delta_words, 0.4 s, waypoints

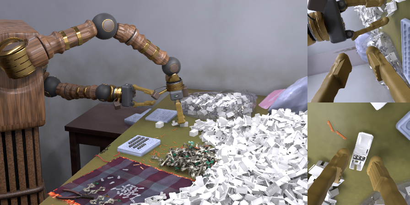R 96 682 1870, 17 98 -1, 1 1 100, 28. L -19 624 1951, 93 0 -36, 0 100 0, 24. Camera 714, 0 31 95, 100 1 0

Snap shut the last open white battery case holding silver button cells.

R right 4 down 14 tipaway 0 L right 0
